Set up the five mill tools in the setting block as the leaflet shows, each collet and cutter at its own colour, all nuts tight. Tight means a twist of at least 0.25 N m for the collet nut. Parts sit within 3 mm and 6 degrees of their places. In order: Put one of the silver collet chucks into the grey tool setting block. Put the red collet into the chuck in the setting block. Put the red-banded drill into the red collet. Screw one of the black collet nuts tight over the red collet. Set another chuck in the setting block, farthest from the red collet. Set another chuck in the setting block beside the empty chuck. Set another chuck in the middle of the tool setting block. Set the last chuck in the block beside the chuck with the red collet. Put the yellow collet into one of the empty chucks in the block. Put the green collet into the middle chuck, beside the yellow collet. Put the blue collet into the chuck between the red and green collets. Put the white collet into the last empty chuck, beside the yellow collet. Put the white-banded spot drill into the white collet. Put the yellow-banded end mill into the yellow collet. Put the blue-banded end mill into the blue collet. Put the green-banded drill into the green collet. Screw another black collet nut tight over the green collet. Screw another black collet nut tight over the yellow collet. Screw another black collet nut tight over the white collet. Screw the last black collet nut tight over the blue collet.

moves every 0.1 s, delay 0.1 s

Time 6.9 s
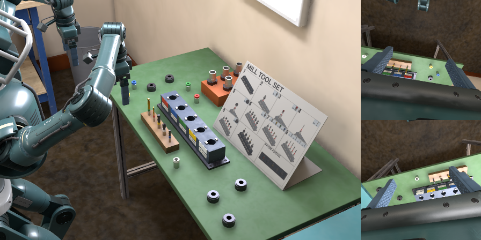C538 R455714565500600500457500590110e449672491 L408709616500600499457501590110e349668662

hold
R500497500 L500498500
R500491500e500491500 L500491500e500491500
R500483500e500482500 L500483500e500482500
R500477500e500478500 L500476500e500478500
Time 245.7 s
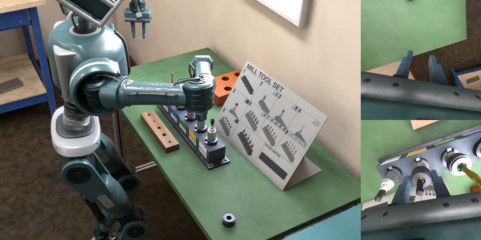C538 R523762600500600500465500594042e518689528 L459747726500600500400500509034e386709731

R500500500500542500500
R500501500500545500500
R500502500500545500500
R500502500500546500500
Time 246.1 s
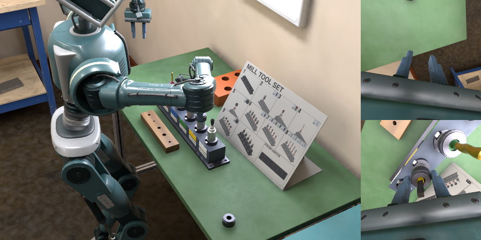C538 R523763600500600500525499597042e518690527 L459747726500600500400500509034e386709731

R500502500500546500500
R499503500500546500500
R499503500501546500500
R499502500501545500500
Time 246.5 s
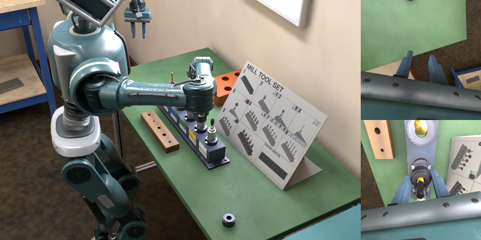C538 R524763600500600500581500558042e518690528 L459747726500600500400500509034e386709731

R499502500500546500500
R499502500500546500500
R499502500500546500500
R499503500500546500500
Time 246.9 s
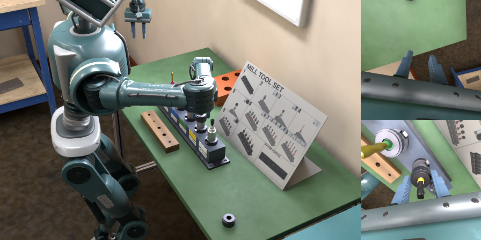C538 R524763600500600500600500494042e518691528 L459747726500600500400500509034e386709731

R499503500500545500500
R499502500500545500500
R499502500500546500500
R498503500500546500500
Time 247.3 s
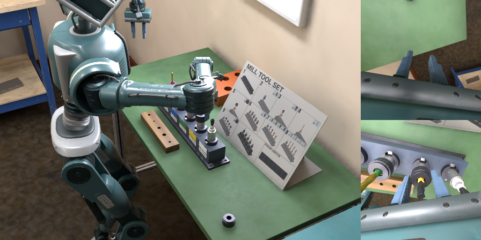C538 R524764600500600500573500432042e518691528 L459747726500600500400500509034e386709731

R498503500500546500500
R498502500500546501500
R498502500500546501500
R498503500500545501500
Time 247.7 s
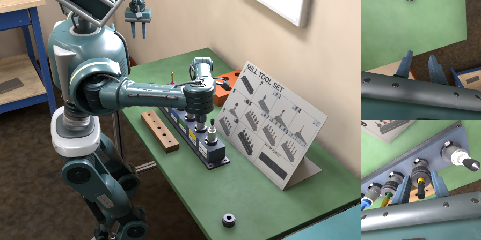C538 R524764600501600500512500401042e518691527 L459747726500600500400500509034e386709731

R498503501500545500500
R498502501500546500500
R498502501501546501500
R498502501501545501500
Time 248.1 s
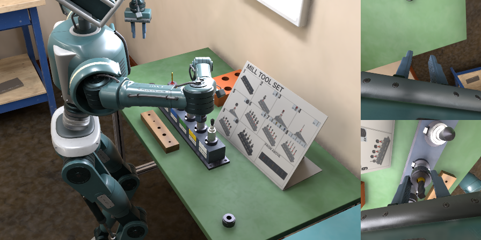C538 R524764600501600500446500416042e518692527 L459747726500600500400500509034e386709731

R498503501501541501500
R498502501501535500500
R498502501500523500500
hold
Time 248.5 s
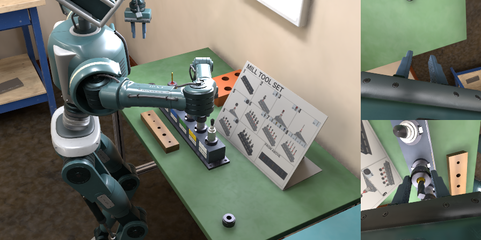C538 R524764600501600500407501463042e518692527 L459747726500600500400500509034e386709731

hold
R500500500500500500500
hold
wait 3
R499501501500486500510
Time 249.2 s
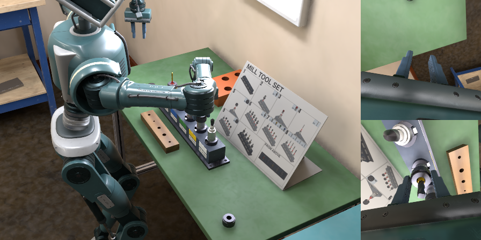C538 R524764600501600500404500471042e518692527 L459747726500600500400500509034e386709731

R499502501501471500509
R499502501500460500500
R500501500500452500500
R500500500500448500500
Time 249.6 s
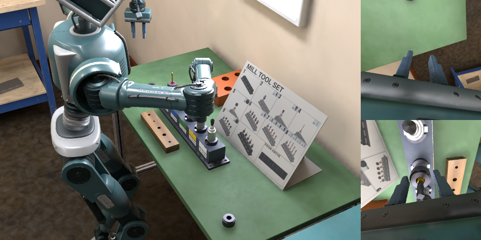C538 R523764600500600500422500438051e518693527 L459747726500600500400500509034e386709731

R500500500500447500500e500498501
R500500500500447500500
R500500500500447500500
R500500500500448500500
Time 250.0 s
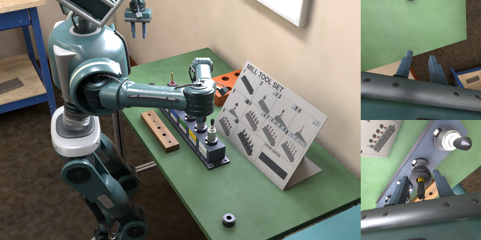C538 R523764600500600500489500401051e518693527 L459747726500600500400500509034e386709731

R500500500500448500500
R500500500500448500500
R500500500500447500500e500498500
R501500500500447500500
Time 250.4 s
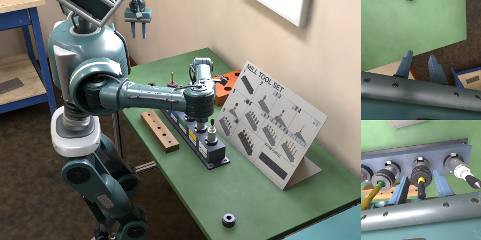C538 R523764600500600500563500422051e518694527 L459747726500600500400500509034e386709731

R500499500500447500500
R500500500500447500500
R500500500501447500500
R500500500500448500500e500499500
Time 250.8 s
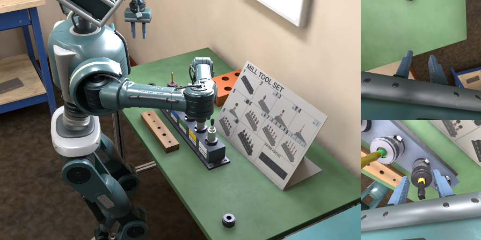C538 R523764600500600500600500492051e518694527 L459747726500600500400500509034e386709731

R500500500500448500500
R500500500500447500500
R500500500500447500500
R500500500500447500500e500499501
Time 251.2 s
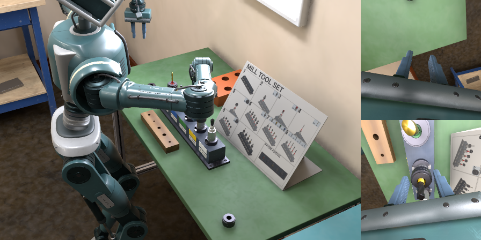C538 R523764600500600500576500565051e518694527 L459747726500600500400500509034e386709731

R500500500500448500500
R500499500500447500500
R500499500500448500500
R500500500500447500500
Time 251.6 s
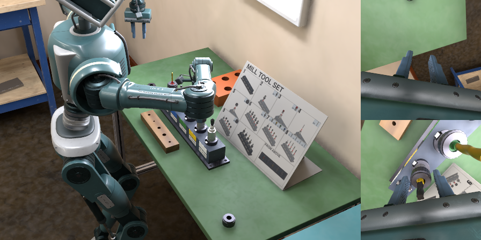C538 R523764600500600500507500600051e518694527 L459747726500600500400500509034e386709731

R500500500500448500500e500498501
R500500500500447500500
R500500500500448500500
R500500500500456500500
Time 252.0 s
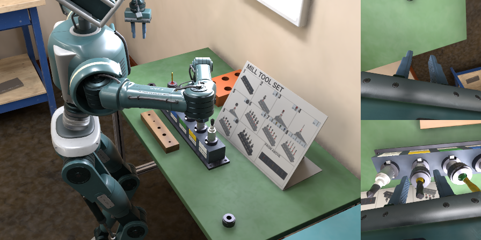C538 R523764600500600501434500575051e518694527 L459747726500600500400500509034e386709731

R500500499500469500480
R500500499500495500500
R500500500500520500500
R500500501500539500500e500495501
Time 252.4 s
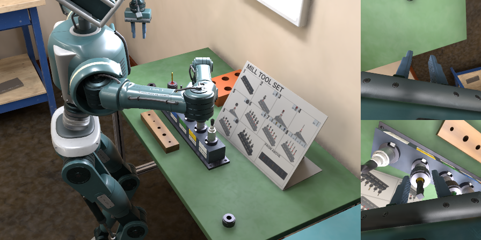C538 R523764600500600501409500541041e518695526 L459747726500600500400500509034e386709731

R499500501500548500500
R499500500500552500500
R499500500500553500500
R500500500500553501500
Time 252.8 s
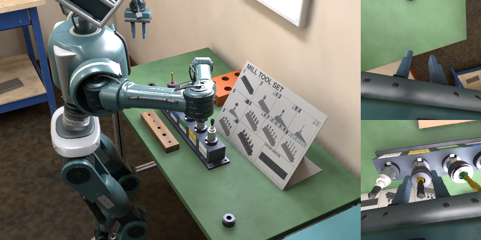C538 R523764600501600501454500589041e518694527 L459747726500600500400500509034e386710731

R500500500500553501500
R499500500500553500500e500497500
R499500500500552500500
R499500500500552501500
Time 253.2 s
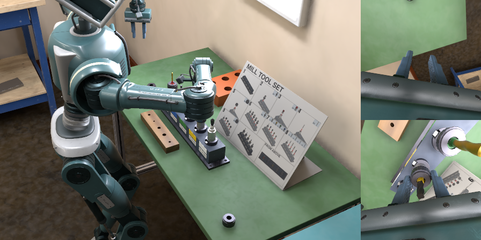C538 R523764600501600501532499595041e518694526 L459747726500600500400500509034e386710731

R499500500500553501500
R499500500500553501500
R499500500500553501500e500497501
R499500500500553501500
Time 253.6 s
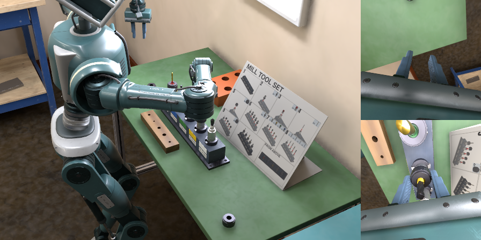C538 R524764600501600501590499544041e518695526 L459747726500600500400500509034e386709731

R499500500500553501500
R499500500500553501500
R499500500500553501500
R499500500500553501500e500497501
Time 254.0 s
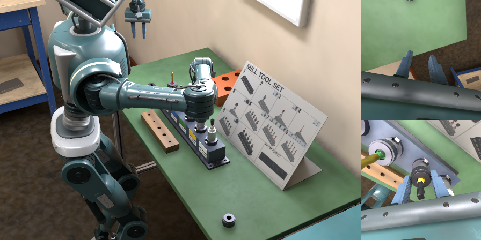C538 R524764600501600501594500467041e518694527 L459747726500600500400500509034e386709731

R499500500500553500500
R499500501500552500500
R499500501500552501500
R499500501500553501500
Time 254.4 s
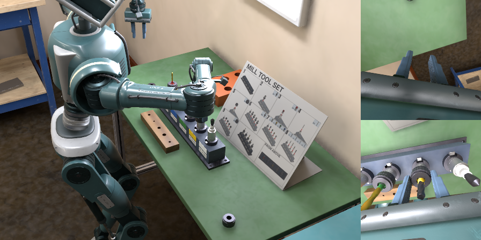C538 R524764600501600500542500409041e518693527 L459747726500600500400500509034e386709731

R499500500500552500500e500498500
R499500500500552500500
R499500501500553500500
R499500501500553500500
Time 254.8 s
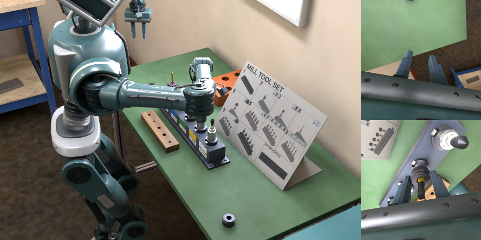C538 R524764600500600500465500406041e518693527 L459747726500600500400500509034e386709731

R499500501501552500500e500499501
R499500501501544500500
R499500501501534501500
R499500501500519501500
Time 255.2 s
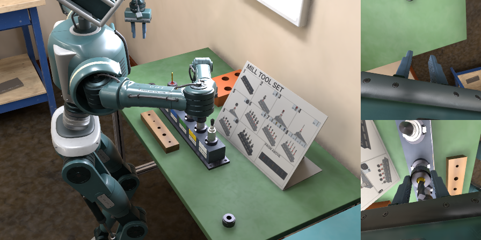C538 R523764600501600500411501455041e518693527 L459747726500600500400500509034e386709731

hold
hold
R499500501500486500510
R499500501500472500500
